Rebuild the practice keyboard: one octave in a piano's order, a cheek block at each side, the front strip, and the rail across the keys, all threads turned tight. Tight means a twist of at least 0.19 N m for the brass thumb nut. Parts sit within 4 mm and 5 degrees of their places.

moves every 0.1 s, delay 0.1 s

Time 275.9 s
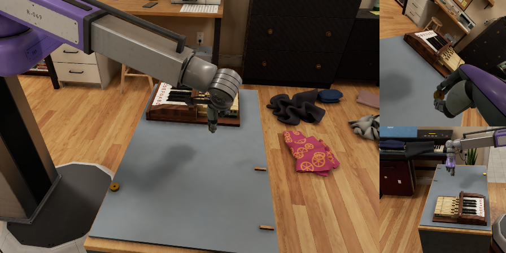C538 R517632424501600499496501600017t515530622i524563623m506562623r492528564l483531557e499575405

R481500554501458501500
R481500551501457501500
R482500546500458501500
R482500543500457501500
R484500539500459501500
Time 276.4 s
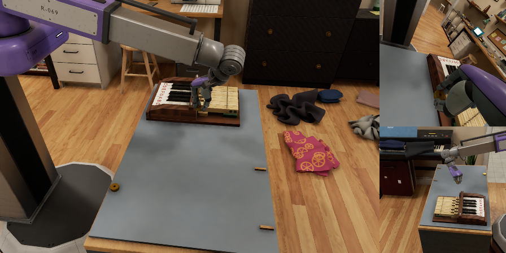C538 R508632451500600499429501570017t515530622i524563623m506562623r492528564l483531557e506575438

R487502534501463501500
R491504525501471500500
R494505517500478500500
R496505510500487500500
R498505505
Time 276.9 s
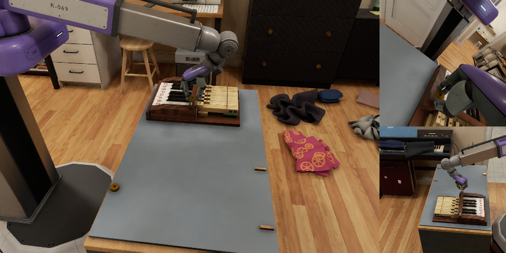C538 R502634467500600500401500517017t515530622i524563623m506562623r492528564l483531557e505577465

R499503500500499500500
hold
hold
hold
R499500500
R498501499
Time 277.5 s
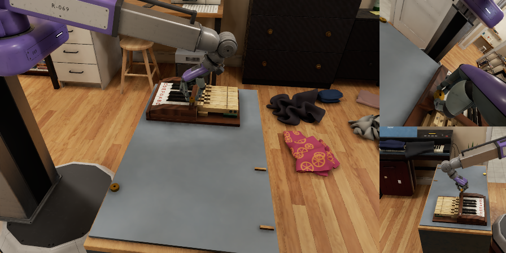C538 R502636468500600500401500512017t515530622i524563623m506562623r492528564l483531557e505578467

R498503499501500500500
R498504499
R499504499
R499504499
R499504499
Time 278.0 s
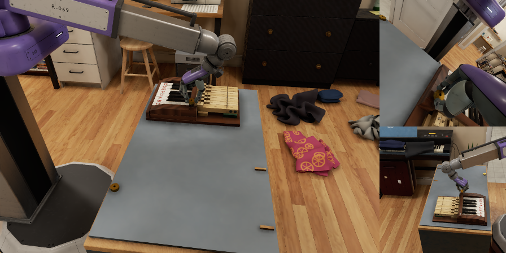C538 R501638468500600500401500512017t515530622i524563623m506562623r492528564l483531557e505580467

R499504500
R499503500
hold
R499499499
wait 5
R499499500500511500500
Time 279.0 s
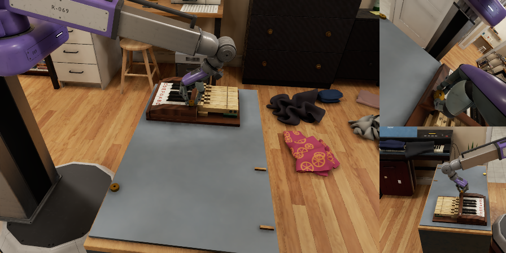C538 R501639468500600500401500512017t515530622i524562623m506561623r492528564l483531557e505582466

R499499500500523500500
R499499500500537500500
R499499500500547499500
R499499500501552499500
R498499500501553499500
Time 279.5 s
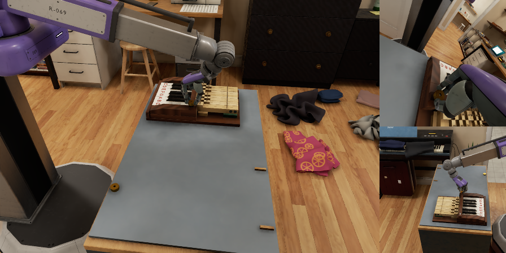C538 R501639469500600500418500558017t514530622i524562623m506561623r492528564l483531557e502581456

R498500500501553500500
R499499501501554500500
R499499501500554499500
R499499501500554499500
R499499501500554499500
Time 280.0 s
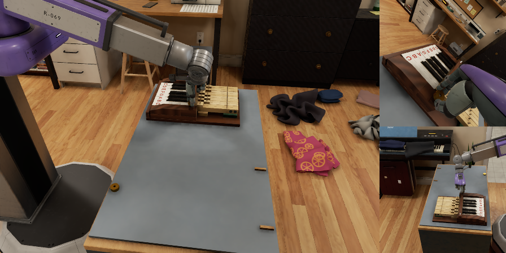C538 R501639469500600500501500600017t513530622i524561623m506561623r492528564l483531557e481580443

R499499501500554499500
R499499501500553498500t505514495i499496499m500496498
R499499501500552498500
R499499501499547499500
R499499501499540499500
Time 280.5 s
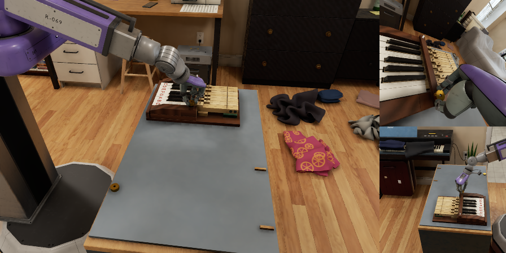C538 R501639469500600500583500556017t513530622i523561623m506561623r492528564l483531557e458579451

R499499501499537499500
R499499502500537499500
R500499502500537499500t506514496i499494499m500494498
R500499501499538500500
R500499501499544500500
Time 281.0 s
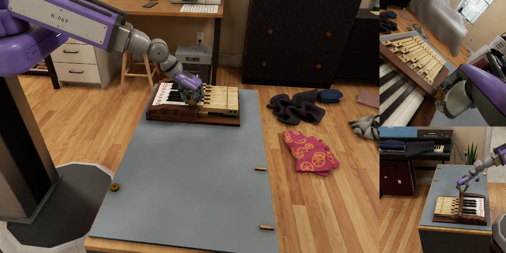C538 R501640469500600501599501489017t512531622i524562623m506563623r492528564l483531557e451579465

R501499501499550499500
R501499501498554499500
R501499501498554500500t507513496m500493497
R501499500499554500500
R501499500500553500500
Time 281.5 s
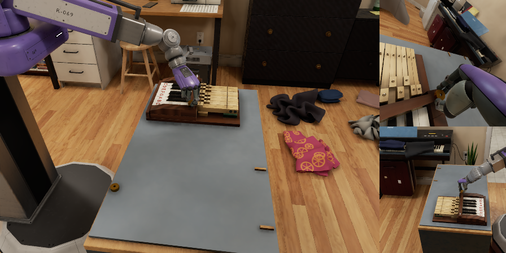C538 R501640468500600500554500416016t514531622i524562623m506563623r492528564l483531557e461580483

R501499500500553501500
R501498500500553501500
R501499500500554501500
R500499500500553501500
R500498500500553501500
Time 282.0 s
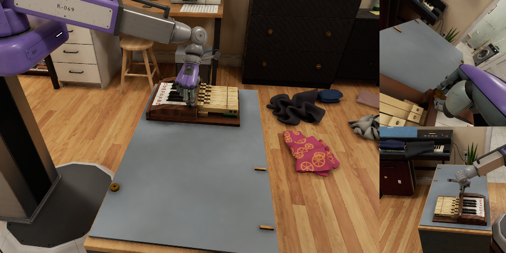C538 R501640468501600500461501408016t516531622i524563623m506562623r492528564l483531557e485581489

R500498499500551501500
R500498499501540501500t502512496i498492498m500494498
R500498499501528501500
R500498499500515501500
hold
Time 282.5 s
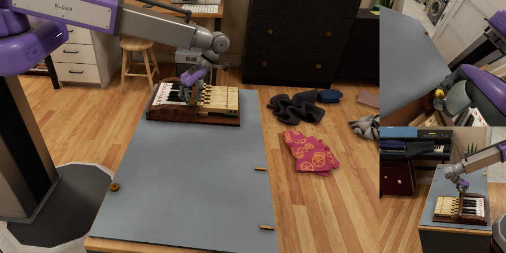C538 R501640469500600500407500463017t517531622i524564623m506562623r492528564l483531557e502581478

hold
R500499499501499500500t501511496i499492498m500495498
Rt501505498i499497499m500498499r500500499
R500500499500498500500t500499500i500501500m500501500r500500499
R500500499500496499500r499500500
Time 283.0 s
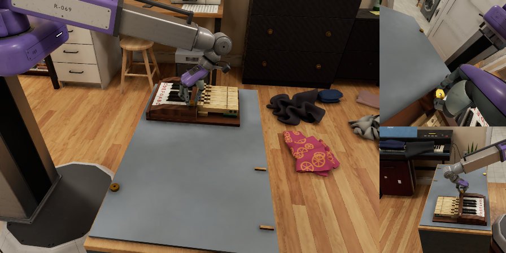C538 R501640469500600500406500467017t516531622i524564623m506562623r492528564l483531557e503582477

R500500499500488499500t500499500r499500500
R500500499500478500500t500499500i500501500m500501500r500500499
R500500499500464500500t500498500i500502500m500502500r500500499
R500499499500453500500t500495500i500506500m500507500r500500502l500500502
R499499499499447500500t500493500i500507500m500510499r500501505l500499505
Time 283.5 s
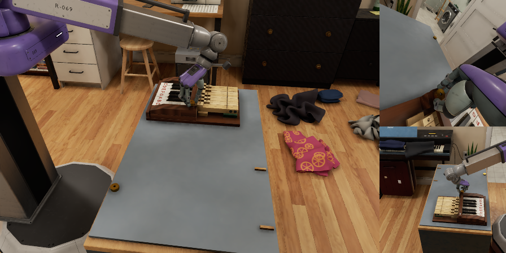C538 R502640469500600500421500439022t516529622i524566623m506565623r492528564l483531557e498582483

R499499499499447499500t499494500r500501505l500500507
R499499499500447499500i500502500m500503500r499502509l500501509
R499499499500446499500l500501507
R498499500500446499500r499502506l500501504
R498499500500447499500m500499500l500501502
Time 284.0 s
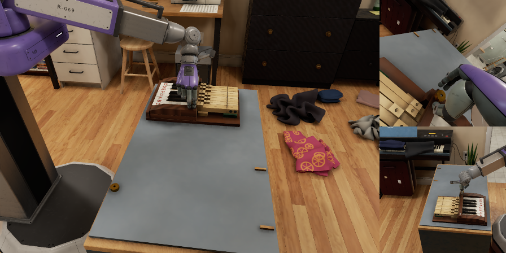C538 R502640468500600500505500400037t515522622i524573623m506574623r492530575l482531566e474581489

R499499499500447499500l500501502
R499499499500447499500r500500501l500501502
R499499499501448499500
R498499500501451500500l500500502
R499499499501456500500
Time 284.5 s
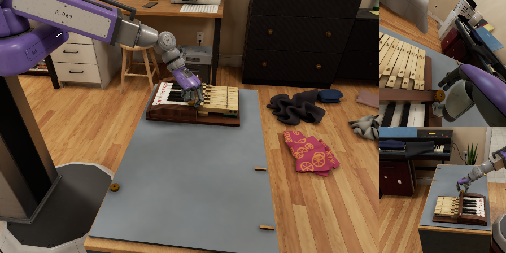C538 R502640468499600499585500447036t515522622i524573623m506573623r491531578l482532569e454579475

R499499499501460499500
R500499498501463499500
R500499498501464499500
R500499498502463500500
R500499499502461500500
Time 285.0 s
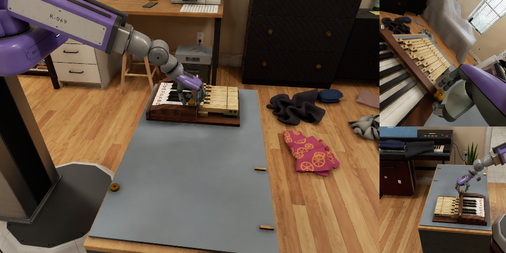C538 R501640468500600498598501518036t515522622i524573623m506573623r491531579l482532570e452579459

R501498500502455500500
R501498500502450500500
R501499500502447501500
R500499500501447501500
R500498499501447501500
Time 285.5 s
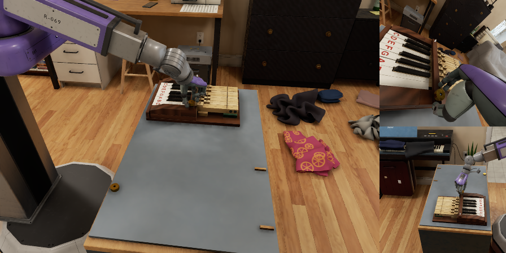C538 R501640468501600498552501585036t515522622i524573623m506573623r491531579l482532570e466580445

R500498499501447501500
R500499499501446502500
R500499500500447502500
R500499500500447502500
R500498500500447502500
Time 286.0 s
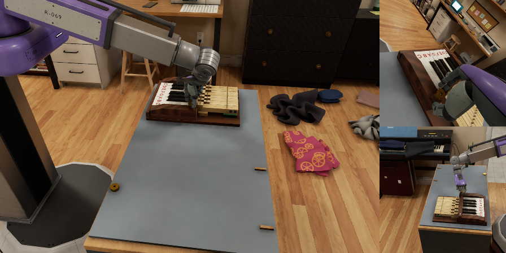C538 R501640468502600499459501591036t515522622i524573623m506573623r491531579l482532570e491581446

R500498500500446502500
R500498500500450501500
R500499500500458501500
R499499500499470501500
R499498500499484501500
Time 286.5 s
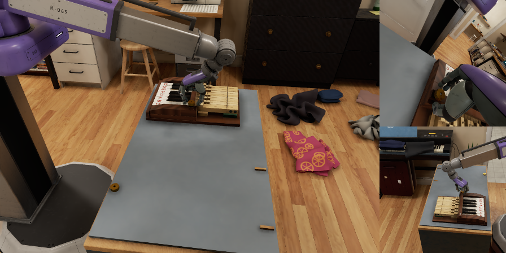C538 R502640468501600501403501525036t515522622i524573623m506573623r491531579l482532570e505582463

hold
hold
Ri500499500
R499499499500501500500t500504500i500495500m500496500
R499499499500502500500t500507500i500492500m500493500
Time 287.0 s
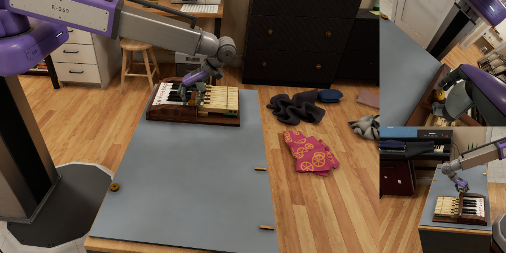C538 R501640468500600500401500511036t515522622i524572623m506573623r491531579l482532570e505582467

R500499499500503500500t500510500i500490499m500490500
Rt500510500m500490500
R499499500500502500500t500504500m500495500
R499499500500504500500t500500499i499500500m500498499
R500500499500512500500t500507497i499498500m500496498r500500498l501500499
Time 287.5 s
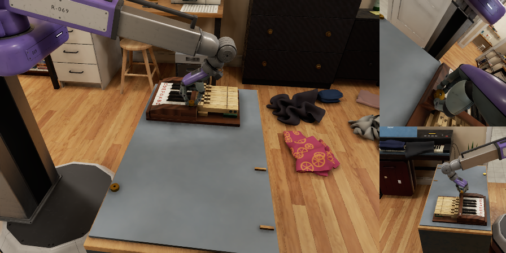C538 R501640468500600499401500515019t515530623i524564623m506564624r491531579l482532570e505582466

R500500499500523500500t501514495i499494499m500493497r500499496l501499496
R499499499501536499500t502516494i499492498m500491496l502499496
R499499499501547499500i499492498r500499496l502499496
R499499500501552500500t502515495i498491498m499491497r500499496l502500496
R499499500500553500500m499491497r500499496l501499496
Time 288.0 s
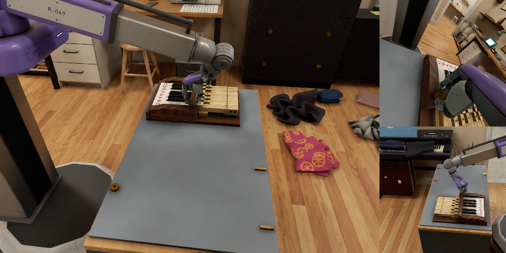C538 R502640468500600499426500568016t515532621i524564623m507564623r491530575l483531565e502582455

R499499500500553499500r500499496l501499496
R499499500501553499500m500493497r500499496l500499496
R499499500501553499500r500499496
R500499500500552499500r500499496
R500499500500552499500r500499496l500501499
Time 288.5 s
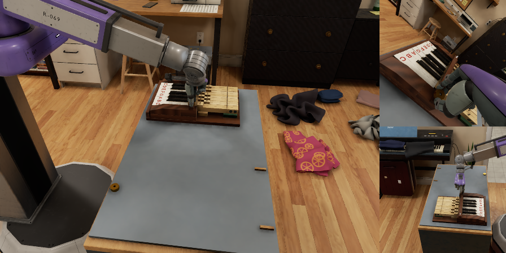C538 R501640468499600500514500599016t515531622i524563623m506562623r492529569l484530559e480581443

R499499500500553499500
R499499500500553499500r500500496l500501499
R500499500499551499500
R500499500499546499500
R500499500499540499500
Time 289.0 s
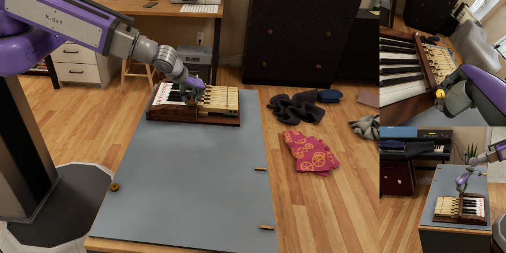C538 R501640468499600500589501546016t515531622i524563623m506562623r492528565l483531557e457579451

R500499500500537499500
R500499500500536499500
R500499500499536500500
R500499500499538500500
R500499499499545500500
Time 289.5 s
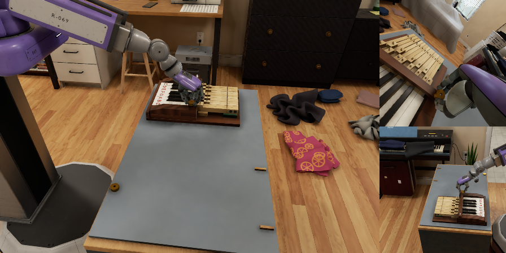C538 R501640468499600501598501481016t514532622i524563623m506563623r492528565l483531557e451579465

R500499499499551500500
R501499499499553500500
R501499499499554500500
R500499499499554500500t504516494r500501498
R500499499499554501500
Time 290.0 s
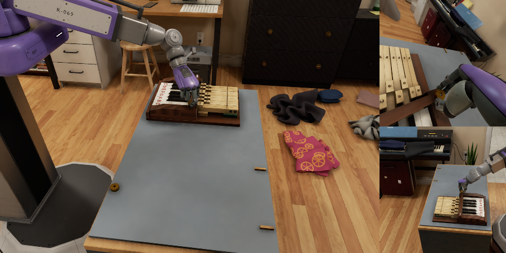C538 R501640468501600501545501411016t514532622i524562623m506563623r492528565l483531557e461580483

R500499499499553502500
R500499499500553502500
R500499499500554501500
R500498499500554501500
R500498499500553502500
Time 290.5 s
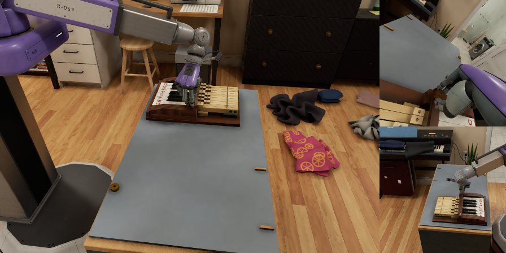C538 R501640468502600500452501412016t514532622i524563623m506563623r492529565l483531556e485581489

R500499499501550502500
R500498499501541502500
R500498499501528501500
R500498499501515501500
hold
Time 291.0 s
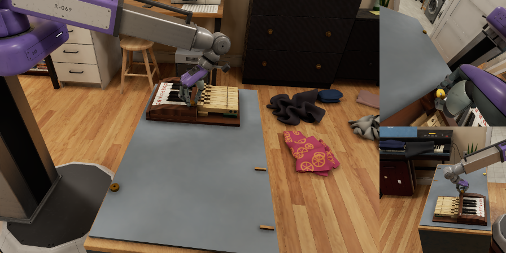C538 R502640468501600499406501465016t514532621i524563623m506563623r492529564l483531556e502582479

hold
R499498499500499501500t504514495
R499498500500499500500t502506498i499496499m500497499r500500499
R499498500500498500500t499500500i500501500m500501500r500500501
R499498499500497500500t500499500r499500500
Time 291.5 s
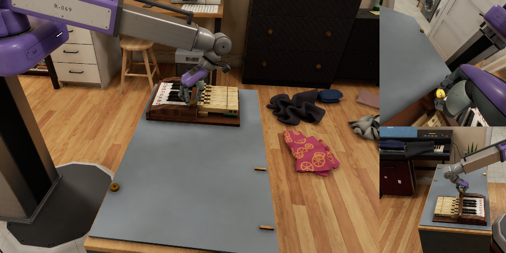C538 R501640468500600500406500466017t515532622i524564623m506563623r492529565l483531556e502582478

R499498499500489500500m500501500r500500499
R499499499500477500500t500499500i500501500m500501500r500500499
R499499499500463500500t500499500i500502500m500502500
R499499500500453500500t500494500i500505500m500505500r500500502l500500502
R499499500500448500500t500491500i500507500m500507500r500500505
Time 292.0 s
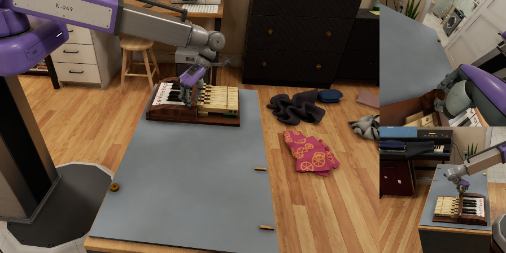C538 R502640468500600500427500431022t515529622i524566623m506566623r492529565l483531557e497582483

R499499500500447500500t500493500r499502509l500500509
R499499499500446500500t500497500l499501507
R499499499500446499500r499502507l499501507
R498499499500446499500i500501500r500501503l500500502
R498499500500447499500r500501503l500501505
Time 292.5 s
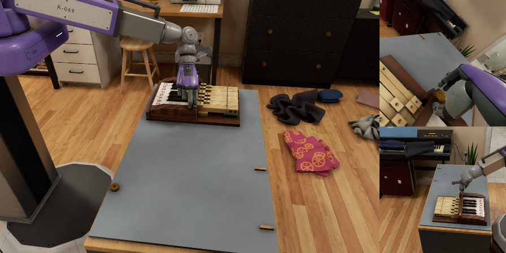C538 R502640468499600500515501401036t515522622i524572623m506573623r491531576l482531566e474581489

R499499500500447499500
R499499499500446499500l500501504
R499499499500448499500
R498499499501451499500
R499499499501456499500
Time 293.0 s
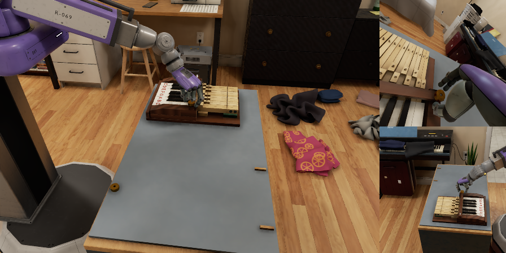C538 R501640469499600499589501455036t515522622i524573623m506573623r491532579l482532570e454579475

R499499498501460499500
R500499498501462499500
R500499498501463500500
R500499498501463500500
R500499499501461500500
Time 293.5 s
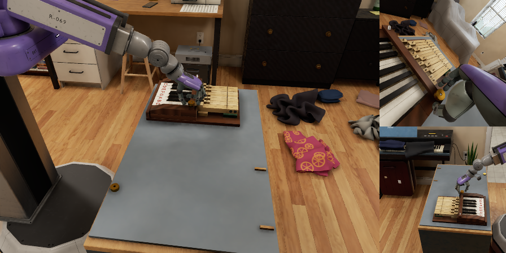C538 R501640468499600498597501525036t515522622i524573623m506573623r491532579l482532570e452579459

R501498500502455500500
R501498500502450500500
R501499499502447500500
R500499499501446500500
R500499499501446501500
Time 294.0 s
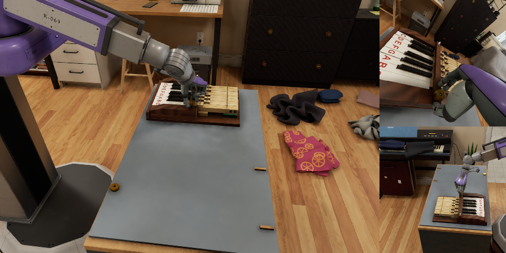C538 R501640468501600499544501590036t515522622i524573623m506573623r491532579l482532570e466580446

R500499500501447502500
R500499500501446502500
R500499500500447501500
R500499499500446501500
R500498499500447501500
